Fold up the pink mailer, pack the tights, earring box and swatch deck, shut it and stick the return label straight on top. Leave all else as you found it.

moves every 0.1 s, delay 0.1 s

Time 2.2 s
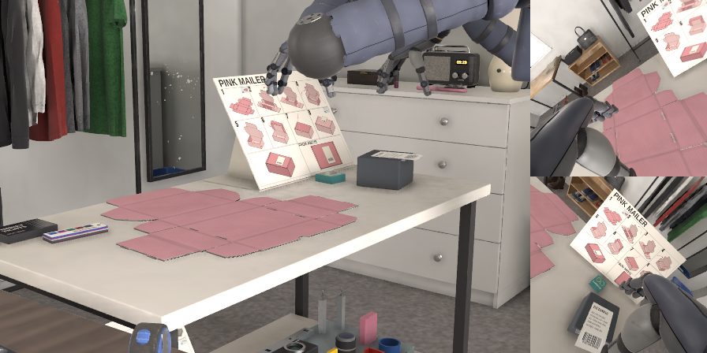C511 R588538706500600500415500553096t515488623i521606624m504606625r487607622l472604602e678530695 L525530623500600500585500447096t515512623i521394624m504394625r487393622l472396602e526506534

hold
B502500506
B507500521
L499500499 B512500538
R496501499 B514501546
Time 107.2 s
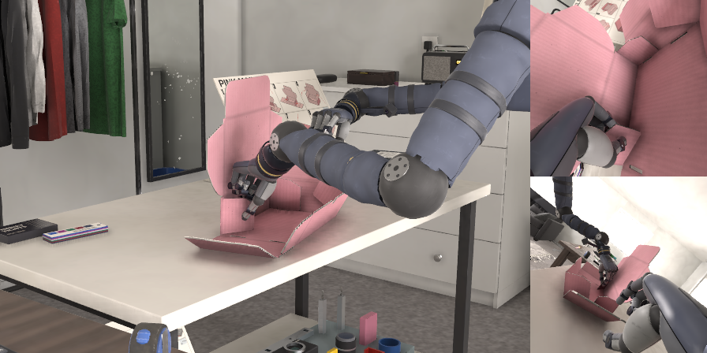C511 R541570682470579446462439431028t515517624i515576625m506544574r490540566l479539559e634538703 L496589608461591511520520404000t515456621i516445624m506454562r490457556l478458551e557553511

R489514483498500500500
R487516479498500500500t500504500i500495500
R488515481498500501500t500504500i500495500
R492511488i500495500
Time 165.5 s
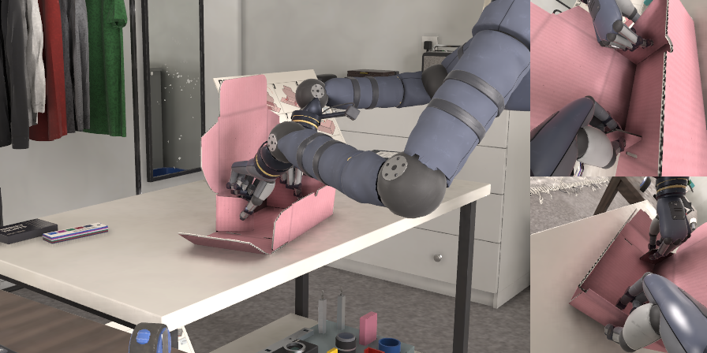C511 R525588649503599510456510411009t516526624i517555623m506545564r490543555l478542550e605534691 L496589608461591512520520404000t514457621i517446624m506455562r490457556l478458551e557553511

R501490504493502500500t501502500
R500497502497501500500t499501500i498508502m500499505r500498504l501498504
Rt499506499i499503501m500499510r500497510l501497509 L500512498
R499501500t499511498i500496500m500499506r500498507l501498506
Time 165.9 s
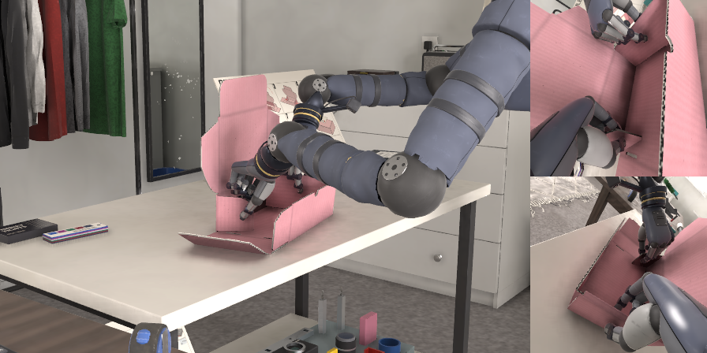C511 R525584650502600502453503412010t516527624i516560624m506544566r490542557l478541552e608534693 L496589608461591511520520404000t514457621i517446624m506455562r490457556l478458551e557553511

Rt501516496i502487496m500500499r500500501l501501500
R499502500499500500500t501513497i502489497m500500497l501501497
R500506502496500502500t501509498i501494498m500500497r500500497
R501509505494500503500t500506499i499499500m500500497r500501497l500500498
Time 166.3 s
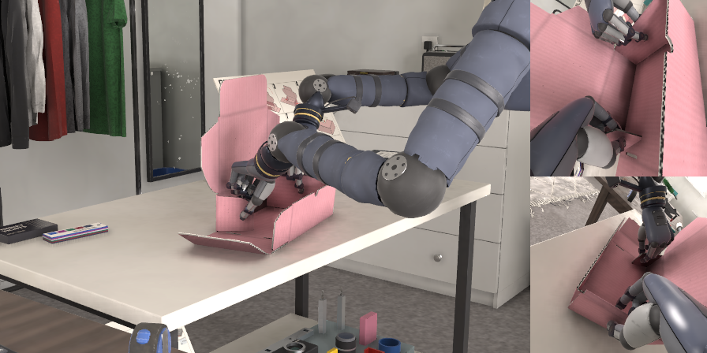C511 R525585650502600501453501412003t516532623i517555623m506544568r490541561l479540555e608534693 L496589608461591511520520404000t514457621i517446624m506455562r490457556l478458551e557553511

R501510505496500502500t500504500i499501501l500500498
Rt501513496i501492497l500501499
Rt503525490i504480490
Rt504533485i506472485r500501499l500501499
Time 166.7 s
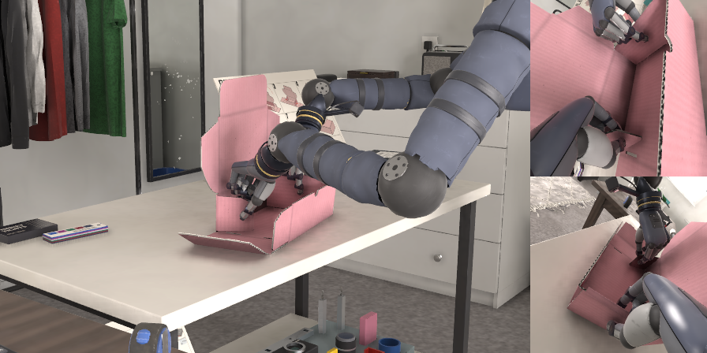C511 R525585650498600496454496412003t516532624i516555624m506545564r490542558l478541553e610536694 L496589608461591512520520404000t514457621i517446624m506455562r490457556l478458551e557553511

Rt504532485i505476487m500499500r500501498
R501507503499500499500t504533484m500499500l500501498
hold
R501508504498500499500i505477487m500499500
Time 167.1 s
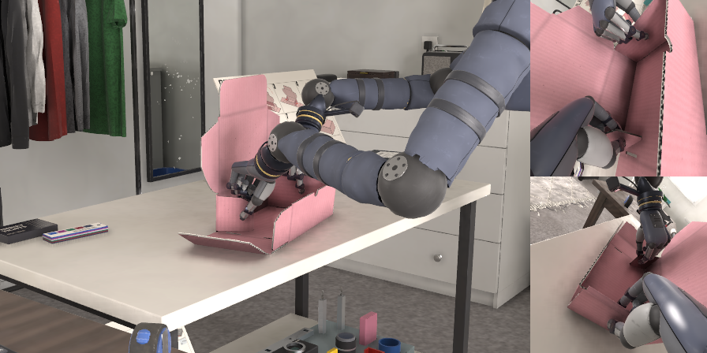C511 R525585651498600496454496411000t516534623i517552623m506546563r490543557l478542551e610536694 L496589608461591512519520404000t514457621i517446624m506455562r490457556l478458551e557553511

R502508506496501500500
R502508506497501501500
R502508506
R502508506499500499500
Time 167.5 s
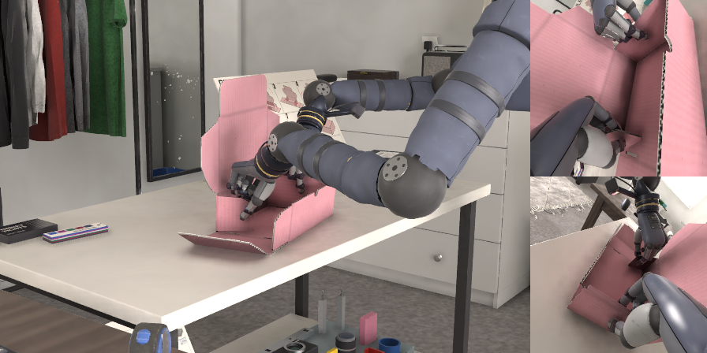C511 R526585651497600494454493412000t516535623i517553623m506547563r490543556l478542551e612536694 L496589608461591512519521404000t514457621i517446624m506455562r490457556l478458551e557553511

hold
hold
R502513505501501498500
R502518504503501497500
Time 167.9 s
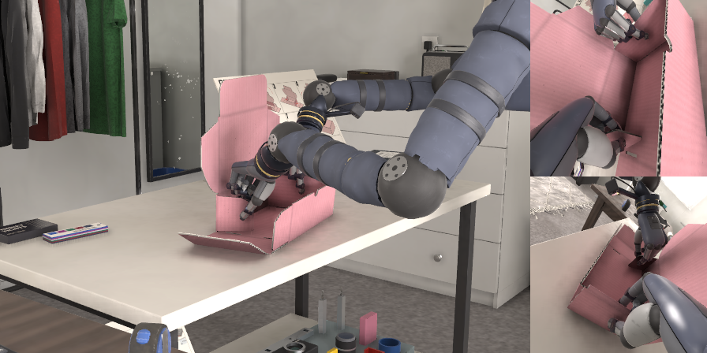C511 R526585651497600493454492411000t516535623i517553623m506547563r490543556l478542551e612536694 L496589608461591512519521404000t514457621i517446624m506455562r490457556l478458551e557553511

R502522504505500496500t504531485i506475485m500498500
R503526503505500495500
R503531503505500495500
R504534504504500495500
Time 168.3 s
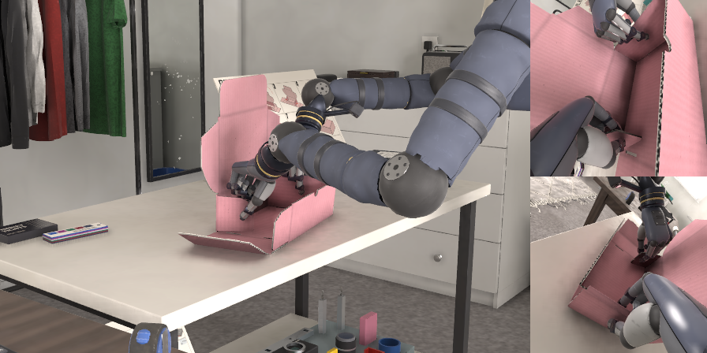C511 R525586651499600500453500412000t516534623i517552622m506546560r490543556l478542551e610536693 L496589608461591511520520404000t513457621i517446624m506455562r490457556l478458551e557552511

R505534505i505477487
R505533505501500496500
hold
hold
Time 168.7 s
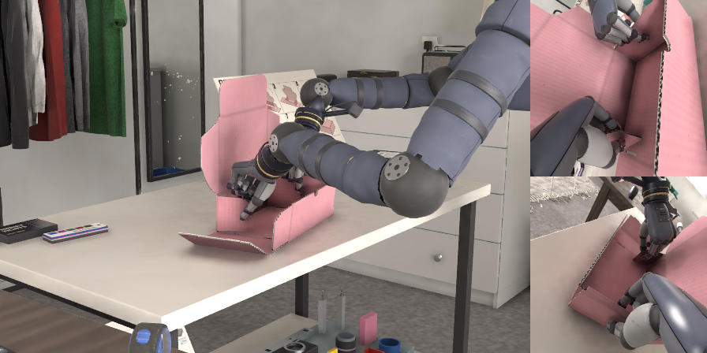C511 R525587650500600503453503412000t516533623i517550621m506545558r490543556l478542551e608535693 L496589608461591512520521404000t513457621i517446624m506455562r490457556l478458551e557552511

Rt503528488i504482491r500501499
Rt502525491i503486494
R506533505501500496500t502522492i502488495 Lt511473485i506526485
R505534505502500495500t502521493i502490496
R506534505503500495500t502520494i502491497
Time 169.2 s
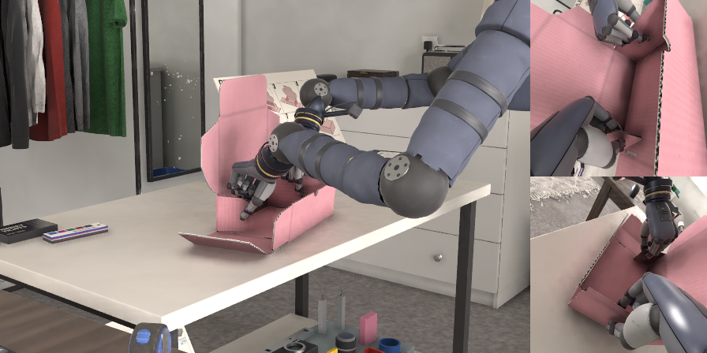C511 R525587650500600504453504412000t516532624i517550621m506545557r490543556l478542551e608535692 L496589608461591512520521404000t513456621i517446624m506455562r490457556l478458551e557553511

R506534504503500495500t501520494i501493497
R506534504502500495500t501519494i501493497
R506533504501501495500
R506533505501501495500t502519494i501495498
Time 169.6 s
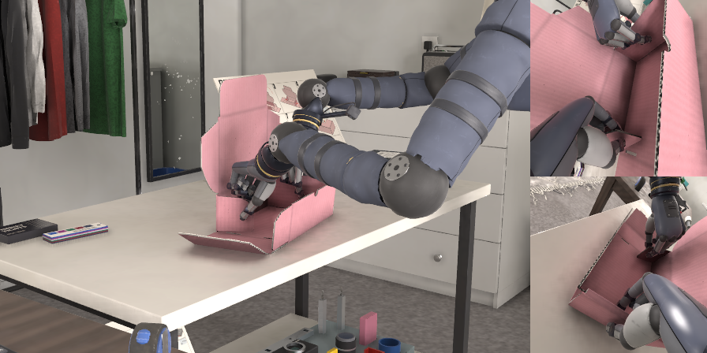C511 R525588650503599510454511412001t515530624i518548621m506544554r490544555l478542551e606535691 L496589608461591511520520404000t513456621i516446624m506455562r490457556l478458551e557553511

R506533504501500495500
R506532505
R506531506i500497499
hold
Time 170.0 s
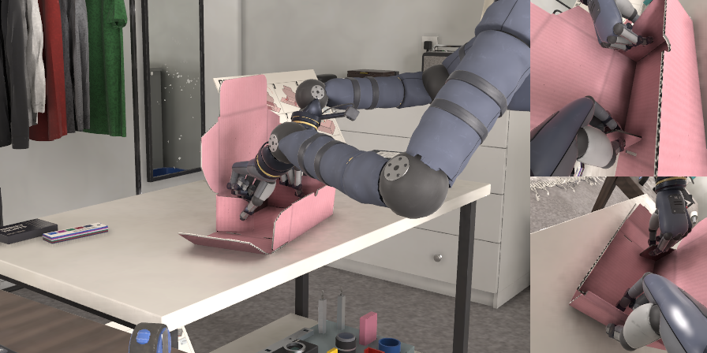C511 R525589649505599514454515413002t514528624i518547621m506543554r490544555l478542551e604534690 L496589608461591511520520404000t513456621i516446624m506455562r490457556l478458551e557553511

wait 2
Rt502520494 L499509501
L499506501
L499503502
L499500503
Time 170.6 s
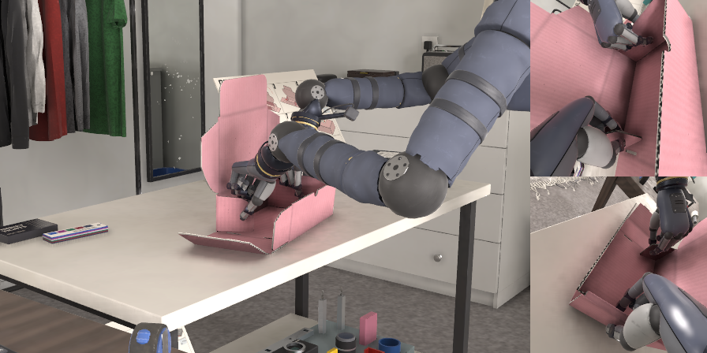C511 R524589649505599514454515413002t514528624i518547621m506543553r490544555l478542551e604534690 L496589607461592511520520404000t513456621i516446624m506455563r490457556l478458551e557552511

hold
L499503502
hold
hold
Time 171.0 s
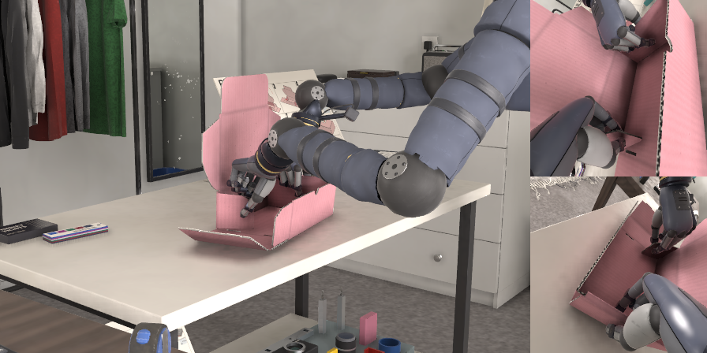C511 R525590649505599515454515413002t514528624i518547621m507543553r490544555l478542551e604534690 L496587607461592511520520404000t513457621i516446624m506455563r490457556l478458551e557552511

R506527506t503524492i501495497m500502510r500499501
R506526506t504535486i503485491
Rt505538483i504482489
hold
Rt505538483m500502509
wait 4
R506524506 L499507502
R506522506 L499509502
R506520506 L499511502
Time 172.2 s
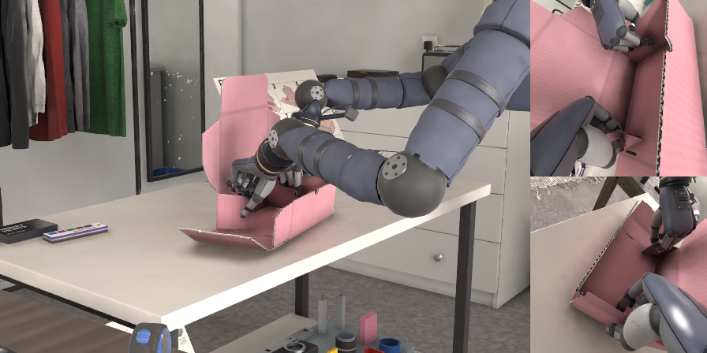C511 R525590649505599515454515413001t514528624i518546620m507543554r490543555l478542551e604534690 L496587607461592511520520404000t514457621i516446624m506455562r490457556l478458551e557552511

R506518506 L499511502
R506517507
R506515507
hold
hold
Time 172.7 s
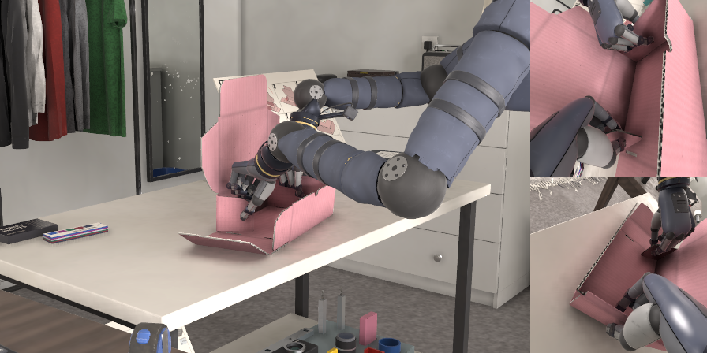C511 R525589649506599515455516412001t514528624i518546620m507544555r490544556l478542551e604534690 L496589608461592511520520404000t514457621i516446624m506455562r490457556l478458551e557553511

hold
R506512507494501500500 L499512500
R507509509492501501500 L499516500
R506506509491501502500 L500520500i506526486
R504504508491501502500t505539483 L499523499t506475487i506528484
